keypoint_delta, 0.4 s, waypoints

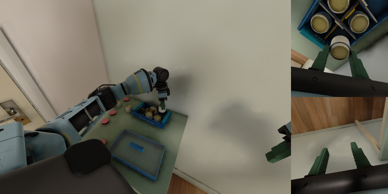R 348 259 114, 6 99 13, -89 0 46, 50. L 111 378 501, 15 99 -1, 3 1 100, 44. Base. Head 41 32. Camera 802, 0 53 85, 100 0 0

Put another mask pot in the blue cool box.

R500499501499501497499501498 L500542500500500490500500510 B500500500 E500500
